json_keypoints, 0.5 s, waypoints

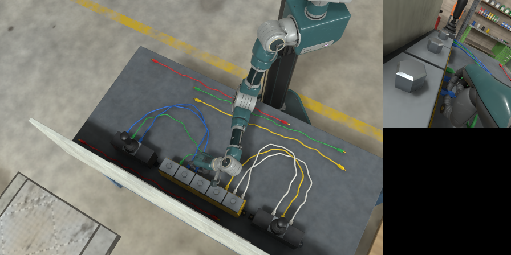R 367 -594 44, -2 -35 -93, -73 -64 25, 0, tips 17 35 106, 19 56 107, 6 45 63, -10 42 56, -22 41 51. Base. Camera 875 -599 1760, -39 2 -92, 26 96 -9
{"arm": {"points": [368.8, -551.7, 155.8, 374.0, -587.9, 41.1, 359.4, -600.6, 46.2], "thumb": [17.0, 35.4, 105.6], "index": [18.7, 56.2, 107.4], "middle": [6.4, 44.6, 62.7], "ring": [-10.3, 42.0, 56.3], "little": [-21.8, 41.0, 51.1]}, "base": [0.0, 0.0, 0.000]}

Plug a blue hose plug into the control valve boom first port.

{"arm": {"points": [383.8, -560.9, 157.7, 384.9, -597.8, 43.1, 368.6, -608.5, 48.2], "thumb": [21.4, 58.8, 89.9], "index": [23.7, 33.9, 91.0], "ring": [-9.6, 41.1, 57.5], "little": [-21.1, 40.3, 51.7]}, "base": [-0.2, -0.2, 0.000]}
